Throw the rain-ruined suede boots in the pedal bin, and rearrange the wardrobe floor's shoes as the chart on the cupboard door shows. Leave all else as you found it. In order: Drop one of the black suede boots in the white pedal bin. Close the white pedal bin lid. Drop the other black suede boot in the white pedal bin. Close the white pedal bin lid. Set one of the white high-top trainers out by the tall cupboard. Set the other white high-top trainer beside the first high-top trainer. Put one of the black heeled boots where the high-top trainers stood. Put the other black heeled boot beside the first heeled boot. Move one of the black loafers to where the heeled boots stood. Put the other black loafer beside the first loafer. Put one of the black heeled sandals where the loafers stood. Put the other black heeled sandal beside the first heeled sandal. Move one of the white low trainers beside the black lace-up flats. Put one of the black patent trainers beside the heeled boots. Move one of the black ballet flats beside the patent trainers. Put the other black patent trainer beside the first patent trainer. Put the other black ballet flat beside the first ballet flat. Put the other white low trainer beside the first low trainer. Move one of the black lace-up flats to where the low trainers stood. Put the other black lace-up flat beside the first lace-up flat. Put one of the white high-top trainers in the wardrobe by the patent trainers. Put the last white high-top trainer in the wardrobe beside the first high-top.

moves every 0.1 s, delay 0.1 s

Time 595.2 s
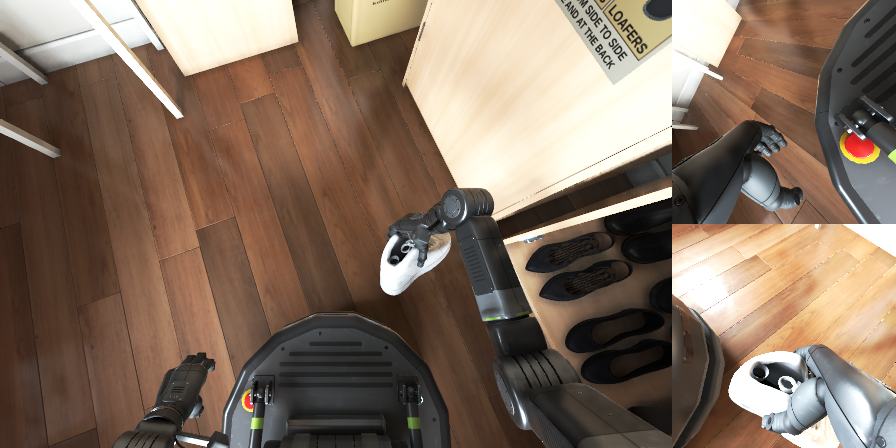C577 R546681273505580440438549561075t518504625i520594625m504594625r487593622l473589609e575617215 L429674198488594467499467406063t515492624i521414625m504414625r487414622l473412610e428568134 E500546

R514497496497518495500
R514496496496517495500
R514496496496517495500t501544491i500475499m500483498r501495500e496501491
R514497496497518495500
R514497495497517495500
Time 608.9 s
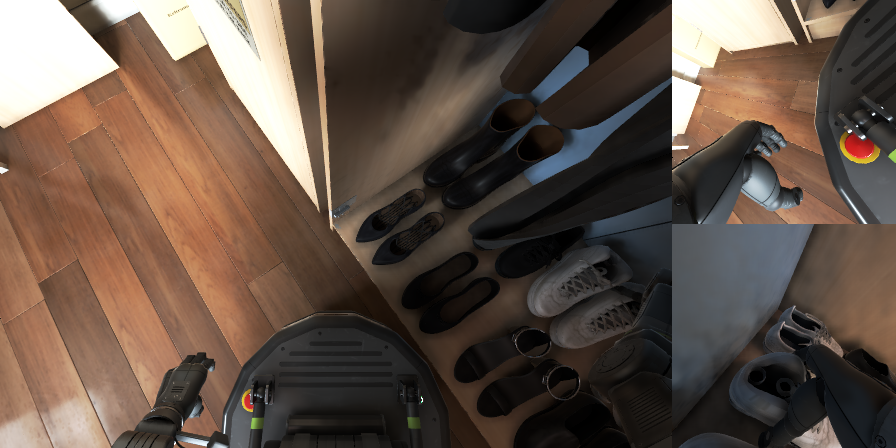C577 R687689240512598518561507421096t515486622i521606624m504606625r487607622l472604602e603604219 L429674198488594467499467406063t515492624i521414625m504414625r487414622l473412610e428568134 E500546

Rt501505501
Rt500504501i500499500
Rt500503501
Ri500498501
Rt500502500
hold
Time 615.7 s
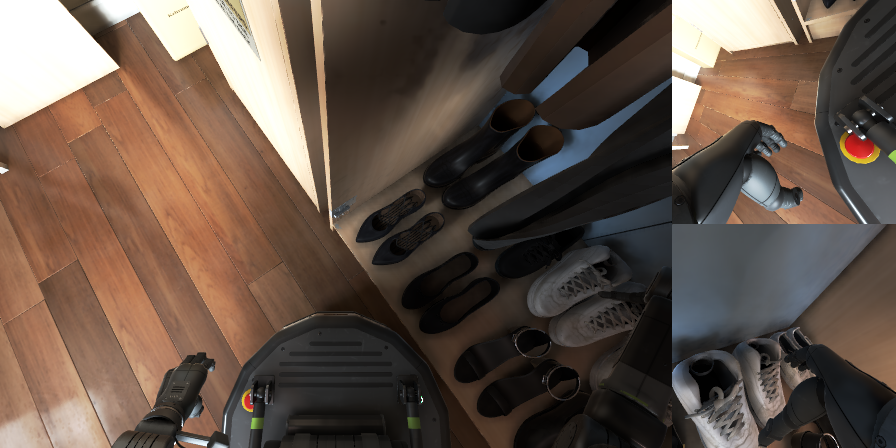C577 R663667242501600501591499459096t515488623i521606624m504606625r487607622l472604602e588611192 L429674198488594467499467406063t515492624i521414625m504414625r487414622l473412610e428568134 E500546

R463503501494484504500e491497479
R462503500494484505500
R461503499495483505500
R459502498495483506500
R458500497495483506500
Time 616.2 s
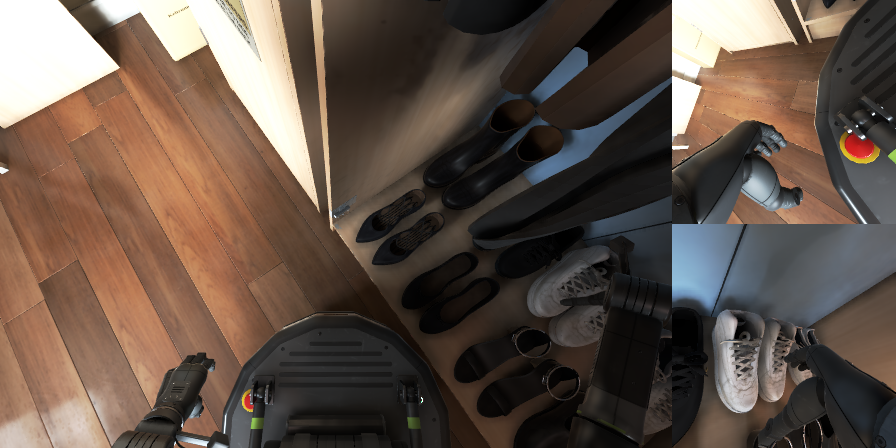C577 R643669242495599489599504489096t515488623i521606624m504606625r487607622l472604602e583610181 L429674198488594467499467406063t515492624i521414625m504414625r487414622l473412610e428568134 E500546

R456500496495483506500
R455499494496483507500e493492478
R454498493496484508500e494490478
R453496492496484508500e494489479
R452494492497484508500e494489480
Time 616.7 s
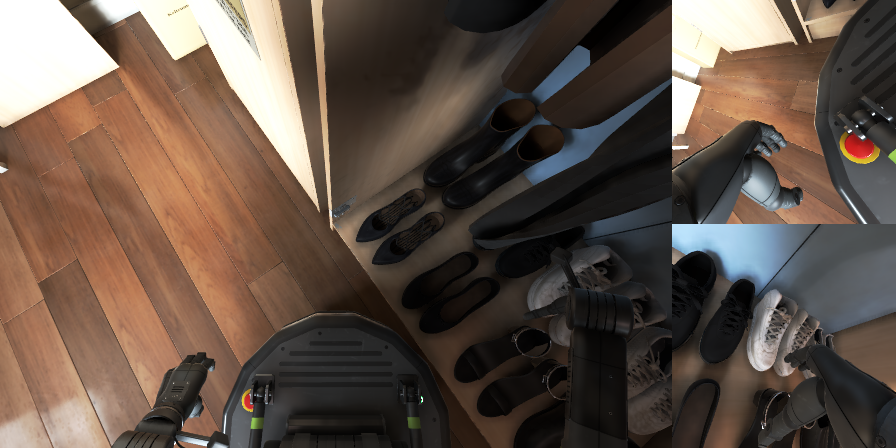C577 R619669239489597478597516519096t515488623i521606624m504606625r487607622l472604602e578606169 L429674198488594467499467406063t515492624i521414625m504414625r487414622l473412610e428568134 E500546

R453494490497483508500
R456494490497483507500
R461495489498483507500
R466497487498483506500
R473500486498483505500
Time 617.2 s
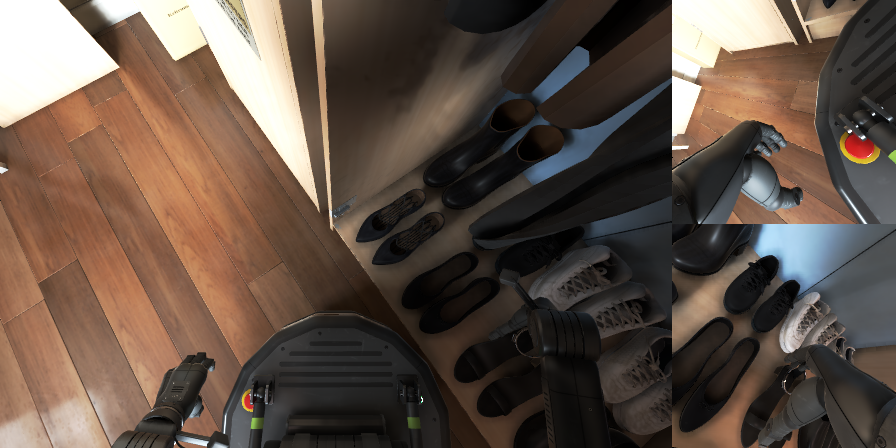C577 R595666233485594469584529546096t515488623i521606624m504606625r487607622l472604602e575600159 L429674198488594467499467406063t515492624i521414625m504414625r487414622l473412610e428568134 E500546

R478503485498483504500
R483506484499482503500
R488508483500482502500
R491509482500482502500
R491509481500482502500e517479490
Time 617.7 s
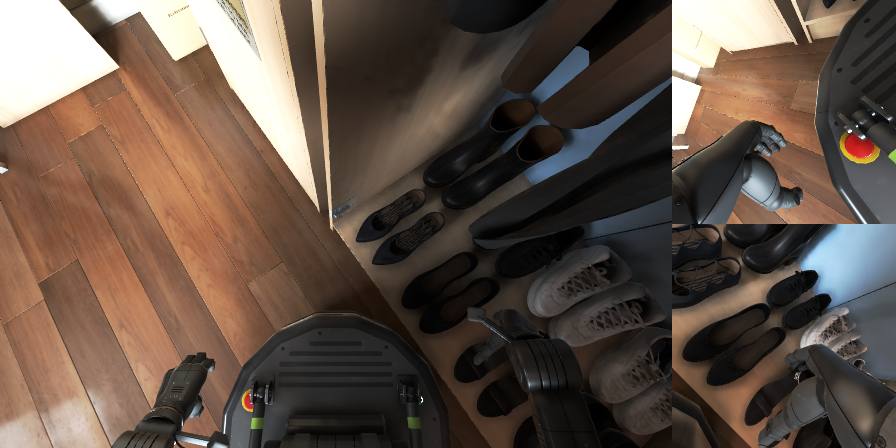C577 R584668225491592462562535570096t515488623i521606624m504606625r487607622l472604602e579590151 L429674198488594467499467406063t515492624i521414625m504414625r487414622l473412610e428568134 E500546

R491509480500482501500
R491508479500482501500
R490506479500482501500
R489505478501482502500
R489504477502482502500
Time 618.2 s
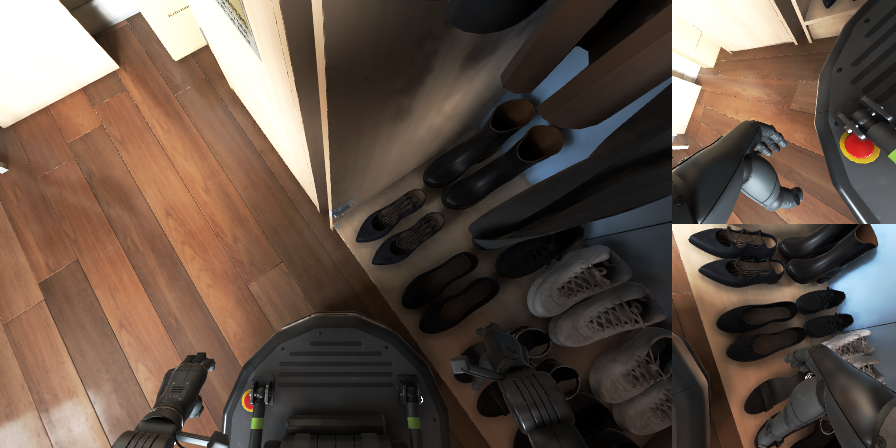C577 R580673214502592460534537586096t515488623i521606624m504606625r487607622l472604602e586580145 L429674198488594467499467406063t515492624i521414625m504414625r487414622l473412610e428568134 E500546

R489503477501483501500
R490502480501485501500
R491501483501487501500
R492501485501489501500
R494500488501492501500
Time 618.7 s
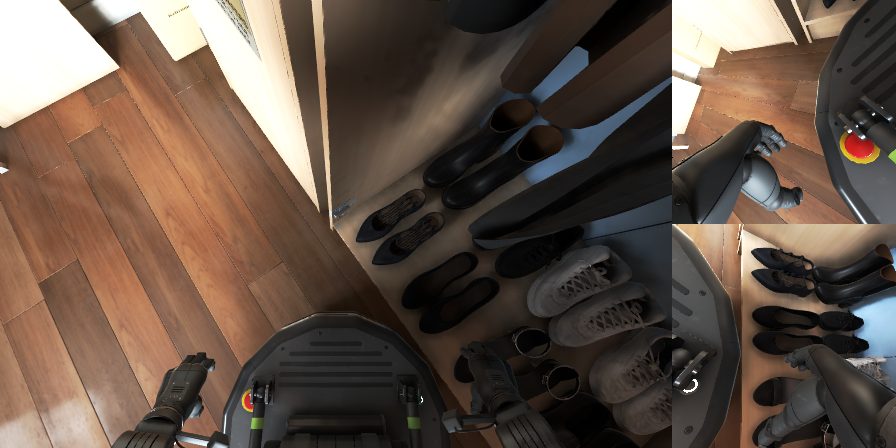C577 R575675203511593465507535594096t515488623i521606624m504606625r487607622l472604602e590570142 L429674198488594467499467406063t515492624i521414625m504414625r487414622l473412610e428568134 E500546

R497500493501495501500
hold
hold
R500499501
hold
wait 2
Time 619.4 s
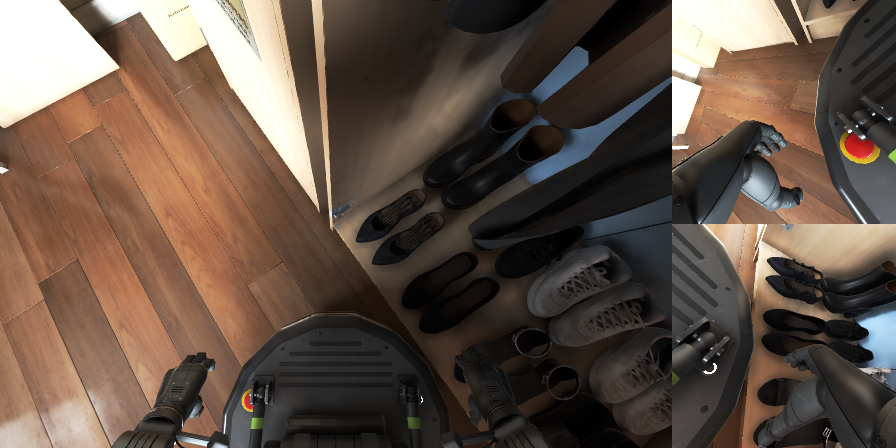C577 R573675199513594467498533594096t515488623i521606624m504606625r487607622l472604602e591567141 L429674199488594467499467406063t515492624i521414625m504414625r487414622l473412610e428568134 E500546

hold
R500499500499501500500
hold
R500498501
hold
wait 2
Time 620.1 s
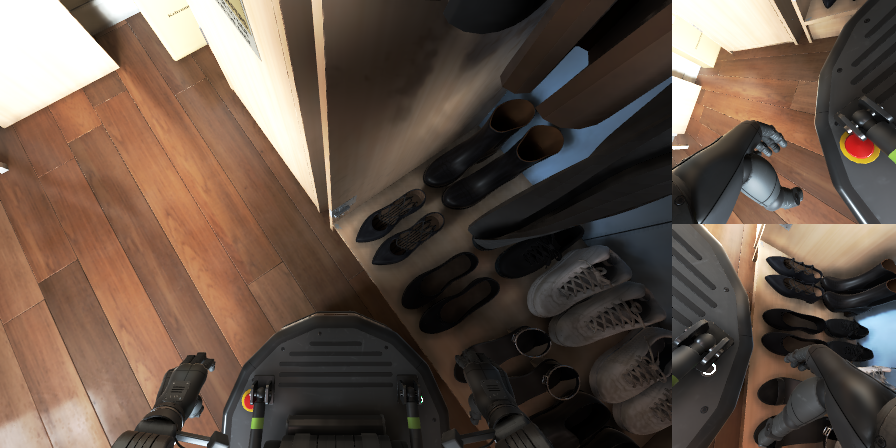C577 R573675199513593466499534594096t515488623i521606624m504606625r487607622l472604602e591567141 L429674199488594467499467406063t515492624i521414625m504414625r487414622l473412610e428568134 E500546

hold
hold
R500500500
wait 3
B499501497
B497503490
B494505478
B491508466
B487511455
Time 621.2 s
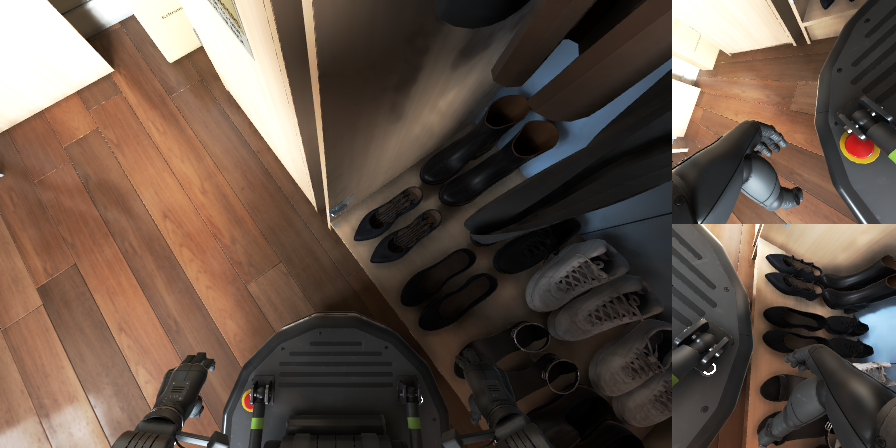C577 R573675199513593466499534594096t515488623i521606624m504606625r487607622l472604602e591567141 L429674198488594467499467406063t515492624i521414625m504414625r487414622l473412610e428568134 E500546

B485513446
B483515439
B481517432
B480519426
B479520421
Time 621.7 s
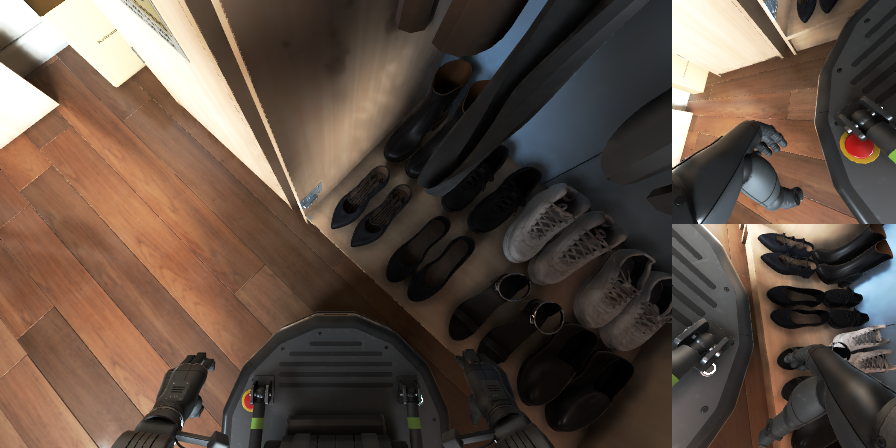C577 R573675199512593466499534594096t515488623i521606624m504606625r487607622l472604602e591567141 L429674198488594467499467406063t515492624i521414625m504414625r487414622l473412610e428568134 E500546

B479520421
B478520420
B479520421
B480518425
B481517432
